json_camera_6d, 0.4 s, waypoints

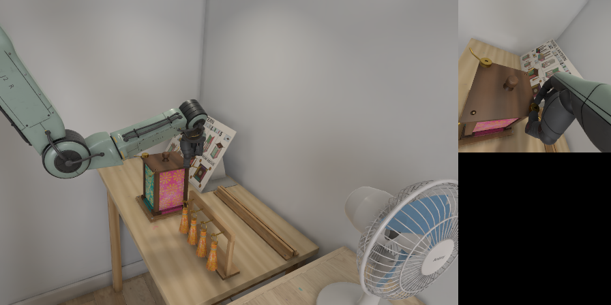R -148 42 1068, -11 90 42, 1 -42 91, 8, tips 22 36 128, 24 74 131, 8 52 78, -14 50 70. Base. Camera 660, 10 -92 -39
{"arm": {"position": [-0.148, 0.042, 1.068], "rotation": [-0.994, -0.101, -0.032, 0.014, -0.422, 0.906], "gripper": 0.008, "thumb": [0.022, 0.036, 0.128], "index": [0.024, 0.074, 0.131], "middle": [0.008, 0.052, 0.078], "ring": [-0.014, 0.050, 0.070]}, "base": [0.000, 0.000, 0.000]}

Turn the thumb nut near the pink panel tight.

{"arm": {"position": [-0.149, 0.043, 1.066], "rotation": [-0.842, -0.290, 0.456, 0.534, -0.320, 0.783], "gripper": 0.000, "thumb": [0.023, 0.040, 0.127], "index": [0.025, 0.069, 0.128], "middle": [0.008, 0.054, 0.076], "ring": [-0.014, 0.052, 0.068]}, "base": [0.000, 0.000, 0.000]}
